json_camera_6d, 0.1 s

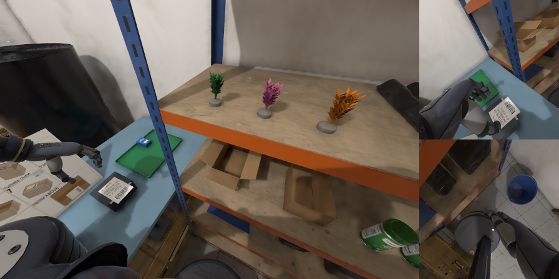R 376 538 286, -83 14 53, 47 70 54, 30, tips 56 104 74, 27 144 97, 4 153 102, -18 145 97, -40 122 85. L -399 103 449, 14 79 60, -58 55 -60, 59, tips 15 -10 124, 21 -84 125, 4 -84 125, -13 -84 122, -28 -85 109. Base. Head 17 43. Camera 1399, 0 -73 -68
{"right": {"position": [0.376, 0.538, 0.286], "rotation": [0.296, -0.699, 0.651, 0.466, 0.700, 0.541], "gripper": 0.030, "thumb": [0.056, 0.104, 0.074], "index": [0.027, 0.144, 0.097], "middle": [0.004, 0.153, 0.102], "ring": [-0.018, 0.145, 0.097], "little": [-0.040, 0.122, 0.085]}, "left": {"position": [-0.399, 0.103, 0.449], "rotation": [0.802, 0.266, -0.535, -0.581, 0.553, -0.597], "gripper": 0.059, "thumb": [0.015, -0.010, 0.124], "index": [0.021, -0.084, 0.125], "middle": [0.004, -0.084, 0.125], "ring": [-0.013, -0.084, 0.122], "little": [-0.028, -0.085, 0.109]}, "base": [0.000, 0.000, 0.000], "head": [0.300, 0.749]}

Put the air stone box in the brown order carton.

{"right": {"position": [0.375, 0.539, 0.284], "rotation": [0.297, -0.701, 0.648, 0.466, 0.699, 0.542], "gripper": 0.029, "thumb": [0.056, 0.104, 0.075], "index": [0.027, 0.144, 0.097], "middle": [0.004, 0.153, 0.102], "ring": [-0.018, 0.145, 0.097], "little": [-0.040, 0.122, 0.085]}, "left": {"position": [-0.400, 0.105, 0.446], "rotation": [0.802, 0.267, -0.534, -0.581, 0.556, -0.594], "gripper": 0.059, "thumb": [0.015, -0.010, 0.124], "index": [0.021, -0.084, 0.125], "middle": [0.004, -0.084, 0.125], "ring": [-0.013, -0.084, 0.122], "little": [-0.028, -0.085, 0.109]}, "base": [0.018, 0.000, 0.000], "head": [0.298, 0.749]}
